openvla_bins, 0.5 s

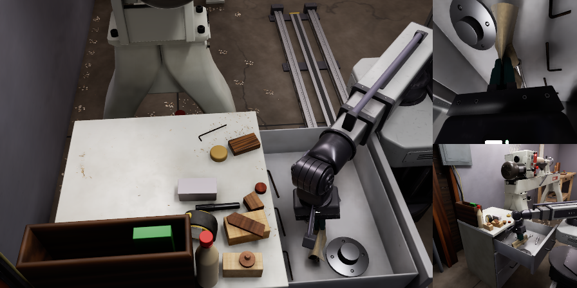R 239 179 942, 25 63 73, -96 9 26, 3. Base. Camera 1383, 0 -63 -77

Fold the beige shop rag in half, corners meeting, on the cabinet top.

128 123 122 125 153 108 0 128 128 128
